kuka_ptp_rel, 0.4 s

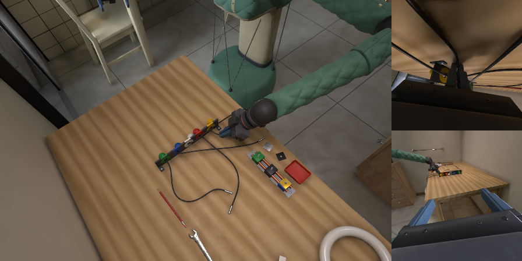R joints 33 68 -28 122 -53 36 -59, 681 -246 948, 35 92 -16, 93 -32 18, 110. L joints 111 83 -124 104 -65 40 141, 739 542 768, 47 -47 -74, 70 71 0, 4. Torso joints 477. Camera 1079 892 1642, -27 -43 -86, -74 66 -10

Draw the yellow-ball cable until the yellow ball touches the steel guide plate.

L: PTP_REL {A1 -0.22, A2 -0.19, A3 0.21, A4 -0.72, A5 0.69, A6 0.21, A7 -0.79}
L: GRIP(0.0)
